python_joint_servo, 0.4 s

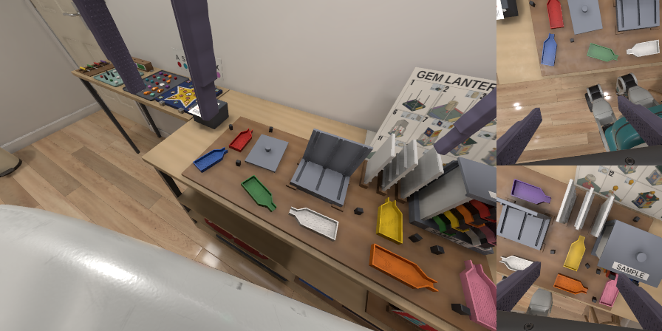R joints 143 49 -126 95 -58 95 36, 439 -302 1065, 0 0 -100, 0 -100 0, 128. L joints 155 43 -113 108 -40 100 49, 317 195 1147, 0 0 -100, -19 -98 0, 128. Torso joints 299. Base. Camera 142 23 1262, 60 19 -78, 31 -95 0
right.servo_j([2.492, 0.862, -2.200, 1.659, -1.011, 1.657, 0.634])
right.gripper.move(0.128)
left.servo_j([2.705, 0.759, -1.974, 1.886, -0.701, 1.752, 0.849])
left.gripper.move(0.128)
torso.move(0.299)
base.move(0.000, 0.000, 0.000)

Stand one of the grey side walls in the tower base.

right.servo_j([2.492, 0.858, -2.200, 1.660, -1.010, 1.657, 0.637])
left.servo_j([2.706, 0.762, -1.974, 1.888, -0.702, 1.751, 0.850])
base.move(0.000, 0.000, -0.168)
